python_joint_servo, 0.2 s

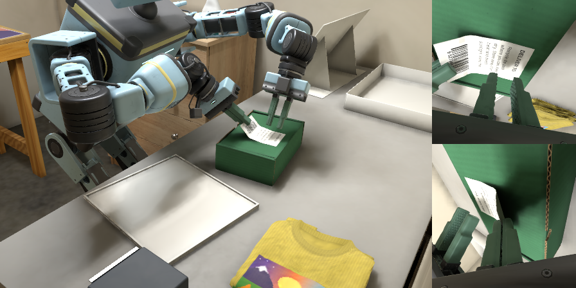R joints 127 46 -90 134 49 -69 0, 507 -95 110, 68 34 -65, -70 2 -71, 0. L joints 135 6 -99 63 125 -67 -38, 586 -83 120, -5 -49 -87, 100 -1 -5, 19. Torso joints 341. Base. Camera 859 -1009 591, -37 79 -49, 90 44 3
right.servo_j([2.213, 0.806, -1.579, 2.345, 0.858, -1.199, -0.001])
right.gripper.move(0.000)
left.servo_j([2.356, 0.110, -1.723, 1.107, 2.189, -1.173, -0.667])
left.gripper.move(0.019)
torso.move(0.341)
base.move(0.000, 0.000, 0.000)

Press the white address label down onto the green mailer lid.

right.servo_j([2.213, 0.807, -1.579, 2.345, 0.862, -1.198, -0.004])
left.servo_j([2.356, 0.111, -1.723, 1.110, 2.187, -1.170, -0.665])
